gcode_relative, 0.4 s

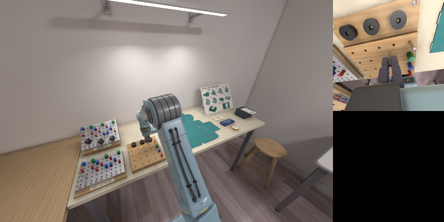R 585 35 61, 1 0 -100, 0 -100 0, 6. Camera 23 147 609, 79 -36 -50, -42 -91 0

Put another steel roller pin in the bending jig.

G91 G1 X-28.8 Y76.6 Z15.2 A0.0 B0.0 C0.0 S0.0
